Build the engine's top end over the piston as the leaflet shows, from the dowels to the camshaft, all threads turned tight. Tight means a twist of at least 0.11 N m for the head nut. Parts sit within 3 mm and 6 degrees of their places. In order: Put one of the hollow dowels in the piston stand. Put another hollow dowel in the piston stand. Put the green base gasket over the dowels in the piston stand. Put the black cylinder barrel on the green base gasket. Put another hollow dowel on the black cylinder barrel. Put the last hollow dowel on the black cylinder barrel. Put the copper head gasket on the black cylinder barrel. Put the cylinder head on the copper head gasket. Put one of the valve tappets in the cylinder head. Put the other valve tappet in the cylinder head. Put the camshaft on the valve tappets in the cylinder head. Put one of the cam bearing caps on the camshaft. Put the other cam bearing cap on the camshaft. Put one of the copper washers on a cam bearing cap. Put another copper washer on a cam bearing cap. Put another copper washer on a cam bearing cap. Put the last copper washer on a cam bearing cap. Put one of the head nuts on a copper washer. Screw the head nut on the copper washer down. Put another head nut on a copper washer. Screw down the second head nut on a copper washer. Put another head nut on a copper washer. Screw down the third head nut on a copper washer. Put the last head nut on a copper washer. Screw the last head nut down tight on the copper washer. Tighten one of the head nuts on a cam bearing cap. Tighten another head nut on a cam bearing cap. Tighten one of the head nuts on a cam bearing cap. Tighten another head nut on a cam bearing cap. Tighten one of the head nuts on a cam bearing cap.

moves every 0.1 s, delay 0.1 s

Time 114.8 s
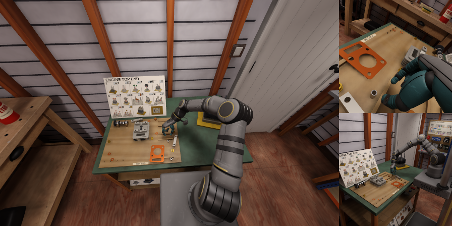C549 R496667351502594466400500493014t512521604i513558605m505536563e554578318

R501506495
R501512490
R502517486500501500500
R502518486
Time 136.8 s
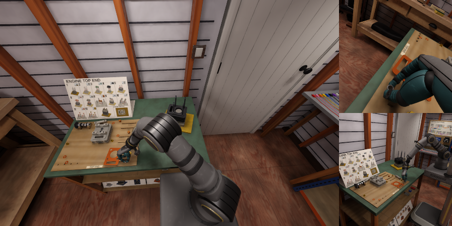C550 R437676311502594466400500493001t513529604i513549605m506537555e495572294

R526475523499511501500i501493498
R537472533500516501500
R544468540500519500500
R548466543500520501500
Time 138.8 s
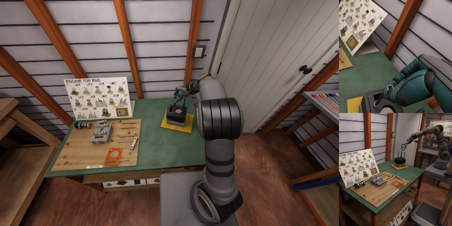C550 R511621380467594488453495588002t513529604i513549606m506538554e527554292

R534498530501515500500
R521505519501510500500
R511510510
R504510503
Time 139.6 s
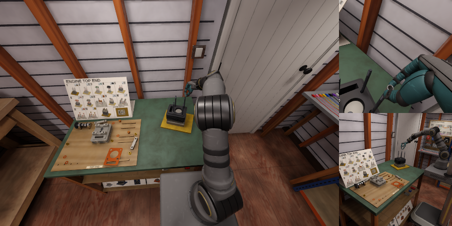C550 R525622392466594496472495596002t513529604i513549606m506538554e528558299

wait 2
R500502500
R499505501
R499507501
R500507501
R500506500
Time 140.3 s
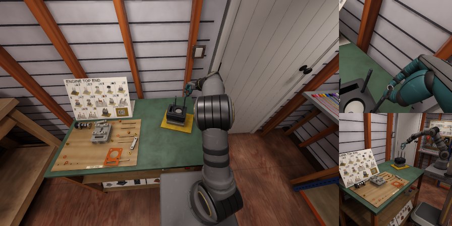C550 R524624393466594495472495596002t513529604i513549606m506538554e527558300

R501505500
hold
hold
hold
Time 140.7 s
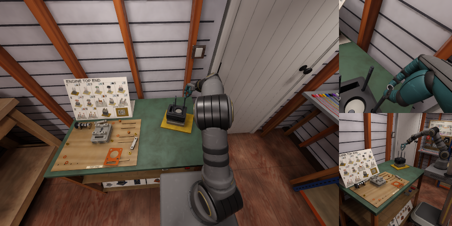C550 R524626393466594495472495596002t513529604i513549606m506538554e527559300

hold
R500508500
R500518500
R500529500
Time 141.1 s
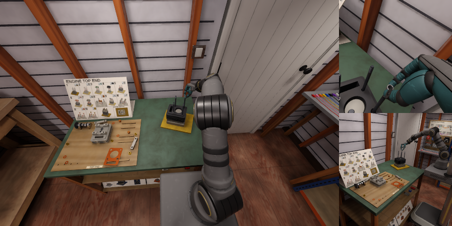C550 R524626393466594496472495596002t513529604i513549606m506538554e527559300

R500534501e496511512
R500536501
R500535500
R500530500
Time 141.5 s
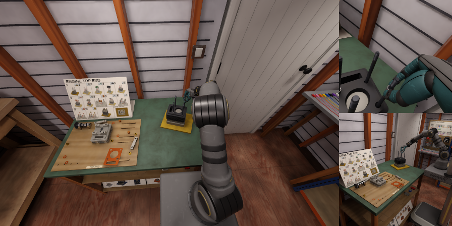C550 R524637393466594495472495596002t513529604i513549606m506538554e526562304

R500524500
R500518500
R500514500
R500510501
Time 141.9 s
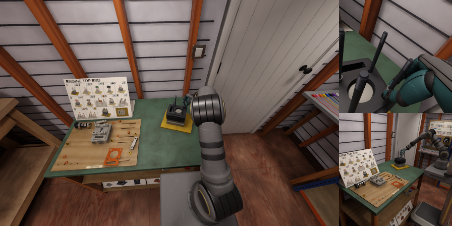C550 R524646393466594495472495596002t513529604i513548605m506538554e527565307

R501506502
R500502502
R499500501
R499501499
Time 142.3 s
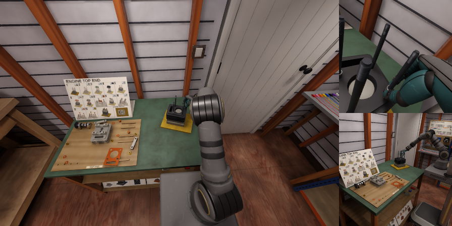C550 R525649393466594495472495596002t513528605i513548605m506538554e527566309

hold
R500501499
R501501499
R502501500
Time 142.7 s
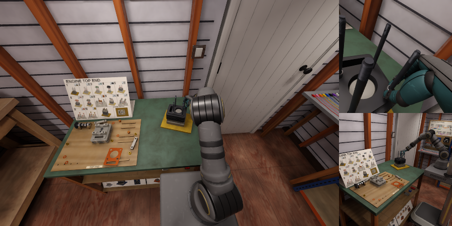C550 R524649393466594496473494596002t513528605i513548605m506538554e527566309

hold
R501501501
R500502501
hold
R500501500
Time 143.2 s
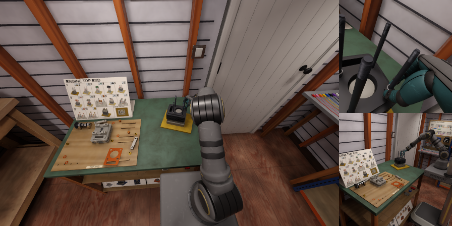C550 R525649393466594496472494596002t513529604i513548605m506538554e527566309

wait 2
Rt500505499i501495499m500500501
Rt500502500i500498500m500500501
Rt500499500i500501500m500500499
Rt500499500m500500499
Rt500498500i500502500
Rt500498500i499503500
Rt500495500i499506500m500500501
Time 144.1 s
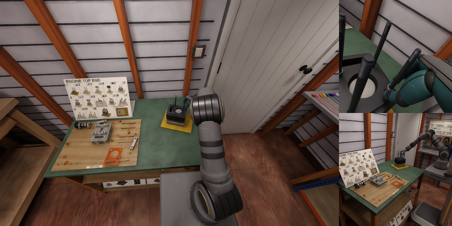C550 R525650393466594495472495596005t513527605i513550606m506538554e527566309

Rm500500502
Rm500498504
Rt499497500m500499503
hold
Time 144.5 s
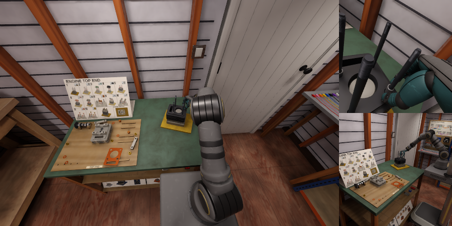C550 R525650393466594495472495596011t513523605i512556606m506537556e527566309

Rm500499503
hold
R500496500t500499499m499499503
R501491500
R504487501t500501500
R508486503t500502500m500501501
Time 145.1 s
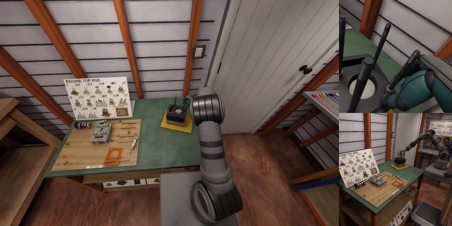C550 R524649393466594495472495596012t513521604i512556606m505535561e527566308

R512487504
R513489504t500501500m500501501
R509493502499500500500m500501501
hold
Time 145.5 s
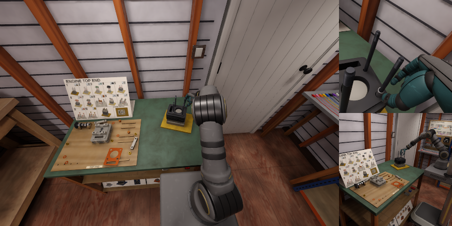C550 R528644394466594495472495596011t513522604i512556606m505536561e528565308

hold
hold
R496502499499500499500
R492504498498500499500
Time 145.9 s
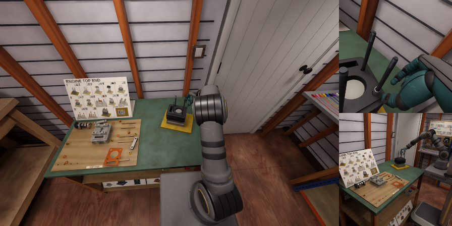C550 R529643394466594495473495596011t513523604i512556606m505536562e528565308

R489506497497500499500
R489507497496500499500
R492508498
R497508499
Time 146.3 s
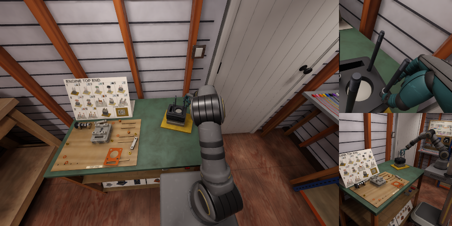C550 R525646393467594491472499596011t513523604i512556606m505536562e527565308

R500508500
R501507500
R500505500
hold
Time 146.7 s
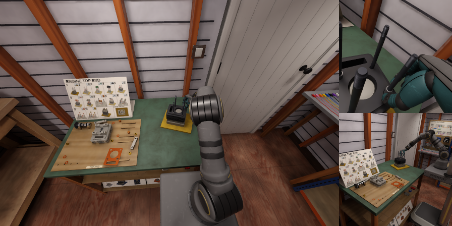C550 R525648393467594490472500596011t513523604i512556606m505536562e526566309

hold
R501500500t500502500i501495499
Rt500504500i501493499
hold
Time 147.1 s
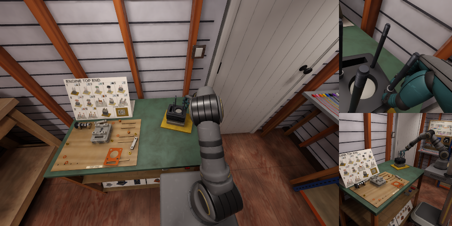C550 R525649393467594490472500596009t513524604i513554605m505537562e526567309

Rt500504500i500496500
Rt500503500i500496500
Rt500503500i500496500
Rt499500500i500499500
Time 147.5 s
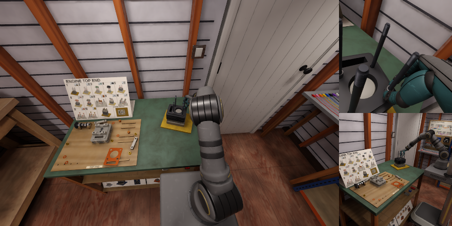C550 R525649393467594491472500596003t513527604i513549606m505537562e526567309

Rt500504499i501495498m500500499
Rm500500497
Rt501506498i501494498
Rm500500497
Rm500500497
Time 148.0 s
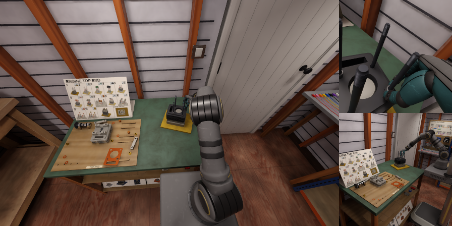C550 R525649393467594491472500596002t513528604i513548605m505537560e526567309

Rt501505499
Rm500500498
hold
hold
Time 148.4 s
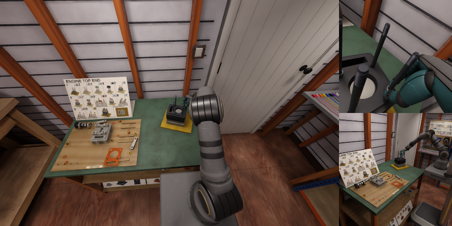C550 R525649393467594491472500596002t513528604i513548605m505537557e526567309

R501500500
R502500500
R502500501
hold
R500500501
